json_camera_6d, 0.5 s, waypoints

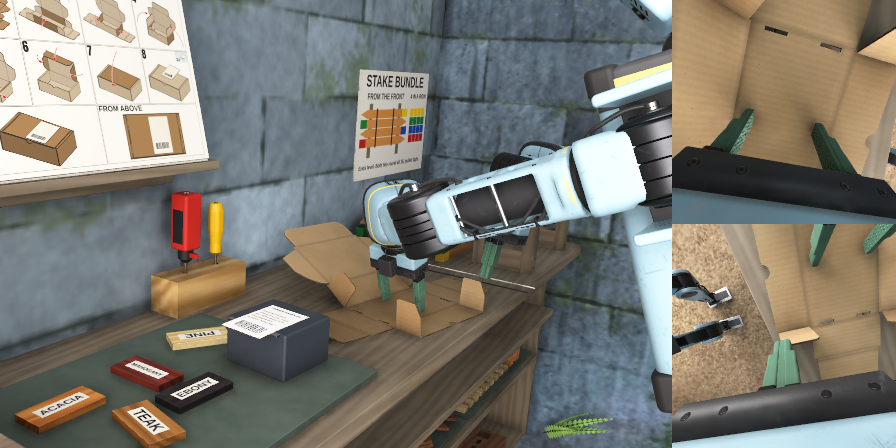R 303 97 1348, -23 96 16, -72 -28 63, 0. L 136 155 1363, 13 90 41, 73 20 -65, 76. Base. Camera 466, 6 -97 -23
{"right": {"position": [0.303, 0.097, 1.348], "rotation": [-0.653, -0.026, -0.757, -0.723, -0.276, 0.633], "gripper": 0.000}, "left": {"position": [0.136, 0.155, 1.363], "rotation": [0.669, -0.387, 0.635, 0.733, 0.196, -0.652], "gripper": 0.076}, "base": [0.000, 0.000, 0.000]}

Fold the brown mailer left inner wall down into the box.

{"right": {"position": [0.317, 0.103, 1.336], "rotation": [-0.654, -0.026, -0.756, -0.724, -0.269, 0.635], "gripper": 0.000}, "left": {"position": [0.134, 0.169, 1.366], "rotation": [0.663, -0.387, 0.641, 0.738, 0.195, -0.646], "gripper": 0.076}, "base": [0.000, 0.000, 0.000]}
